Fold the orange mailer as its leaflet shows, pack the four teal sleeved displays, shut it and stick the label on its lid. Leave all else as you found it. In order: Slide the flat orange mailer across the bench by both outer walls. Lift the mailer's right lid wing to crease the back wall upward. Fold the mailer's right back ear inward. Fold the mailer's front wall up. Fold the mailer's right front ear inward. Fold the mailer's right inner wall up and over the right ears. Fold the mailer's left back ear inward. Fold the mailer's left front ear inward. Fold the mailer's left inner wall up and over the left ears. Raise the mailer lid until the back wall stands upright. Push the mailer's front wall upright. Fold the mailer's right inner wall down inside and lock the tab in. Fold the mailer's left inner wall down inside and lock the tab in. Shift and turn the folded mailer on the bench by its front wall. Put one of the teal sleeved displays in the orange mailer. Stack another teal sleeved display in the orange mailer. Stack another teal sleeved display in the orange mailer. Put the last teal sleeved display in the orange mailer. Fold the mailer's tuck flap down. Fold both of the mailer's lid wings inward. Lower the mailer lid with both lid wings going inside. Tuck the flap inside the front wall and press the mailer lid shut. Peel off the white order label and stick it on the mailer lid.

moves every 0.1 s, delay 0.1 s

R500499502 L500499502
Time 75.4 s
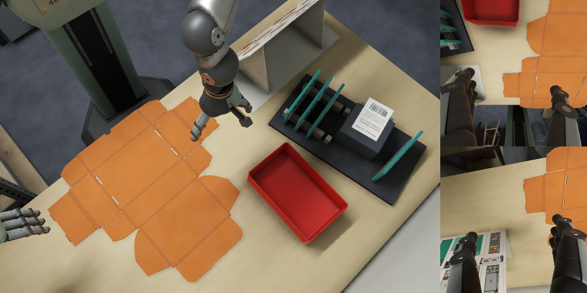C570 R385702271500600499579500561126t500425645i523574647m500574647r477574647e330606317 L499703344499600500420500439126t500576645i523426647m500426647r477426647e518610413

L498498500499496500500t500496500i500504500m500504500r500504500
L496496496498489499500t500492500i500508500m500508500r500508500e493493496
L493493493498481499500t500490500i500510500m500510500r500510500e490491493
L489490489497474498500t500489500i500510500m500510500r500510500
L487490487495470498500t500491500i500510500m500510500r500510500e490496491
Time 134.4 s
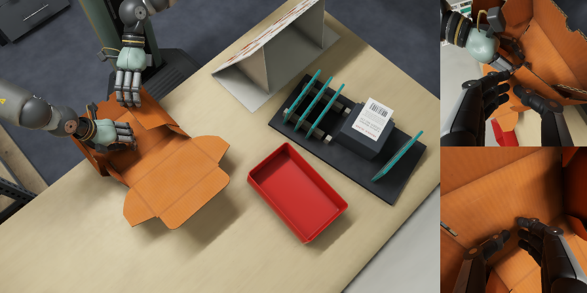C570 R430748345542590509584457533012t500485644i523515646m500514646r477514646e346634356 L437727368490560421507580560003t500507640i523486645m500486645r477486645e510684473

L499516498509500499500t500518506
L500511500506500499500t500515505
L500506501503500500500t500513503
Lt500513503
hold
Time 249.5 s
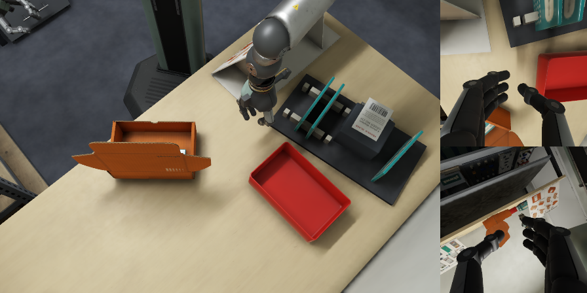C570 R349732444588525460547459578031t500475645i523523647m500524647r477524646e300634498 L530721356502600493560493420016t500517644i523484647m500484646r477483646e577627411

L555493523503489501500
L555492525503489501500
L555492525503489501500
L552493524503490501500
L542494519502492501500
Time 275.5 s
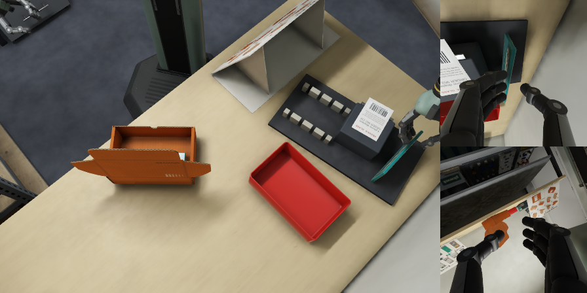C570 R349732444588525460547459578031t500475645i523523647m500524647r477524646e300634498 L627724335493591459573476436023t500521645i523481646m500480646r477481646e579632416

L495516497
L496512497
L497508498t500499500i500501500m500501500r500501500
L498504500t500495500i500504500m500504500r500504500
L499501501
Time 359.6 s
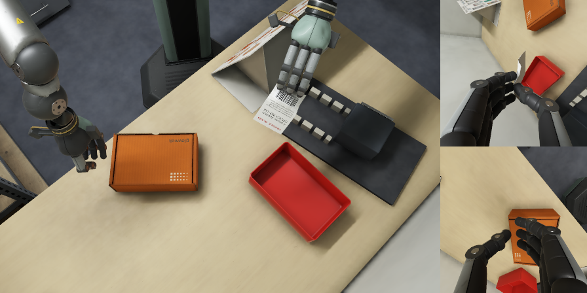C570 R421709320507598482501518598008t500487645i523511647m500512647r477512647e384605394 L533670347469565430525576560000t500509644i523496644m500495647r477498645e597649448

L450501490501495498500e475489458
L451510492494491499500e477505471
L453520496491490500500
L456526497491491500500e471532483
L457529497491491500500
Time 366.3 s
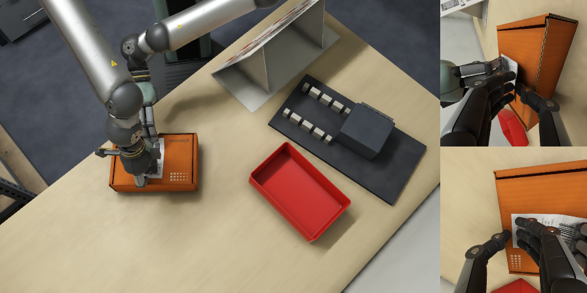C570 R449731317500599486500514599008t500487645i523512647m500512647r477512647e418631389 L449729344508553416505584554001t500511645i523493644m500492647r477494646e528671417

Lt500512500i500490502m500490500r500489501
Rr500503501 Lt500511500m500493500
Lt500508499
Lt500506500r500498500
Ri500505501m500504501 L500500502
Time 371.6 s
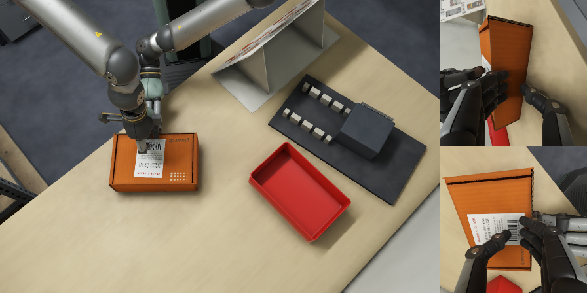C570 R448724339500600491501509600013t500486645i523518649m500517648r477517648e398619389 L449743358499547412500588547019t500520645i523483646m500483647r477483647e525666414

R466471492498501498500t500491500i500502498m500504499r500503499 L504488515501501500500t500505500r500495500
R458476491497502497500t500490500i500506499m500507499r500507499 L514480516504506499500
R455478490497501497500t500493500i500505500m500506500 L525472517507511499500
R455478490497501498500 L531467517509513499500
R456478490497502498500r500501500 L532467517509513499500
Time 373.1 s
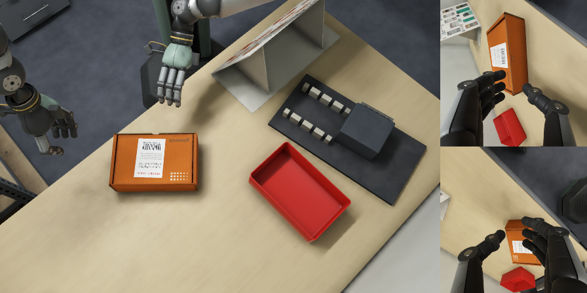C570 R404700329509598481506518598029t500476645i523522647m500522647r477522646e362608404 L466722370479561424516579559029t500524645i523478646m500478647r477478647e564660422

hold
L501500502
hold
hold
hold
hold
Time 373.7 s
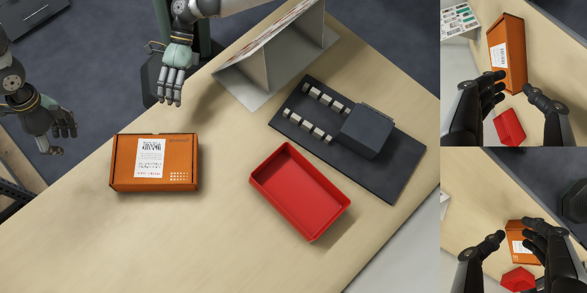C570 R404700329509598481506518598029t500476645i523522647m500522647r477522646e362608404 L466722370479561424516579559029t500524645i523478646m500478647r477478647e564660422

hold
hold
hold
hold
hold
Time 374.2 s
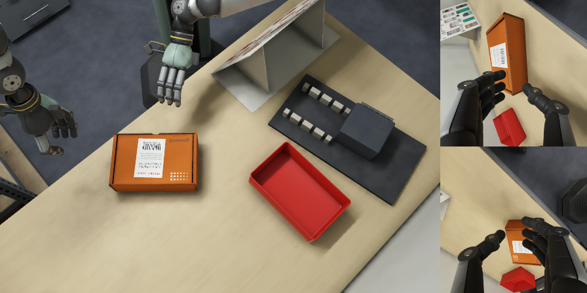C570 R404701329509598481506518598029t500476645i523522647m500522647r477522646e362608404 L466722370479561424516579559029t500524645i523478646m500478647r477478647e564660422

done
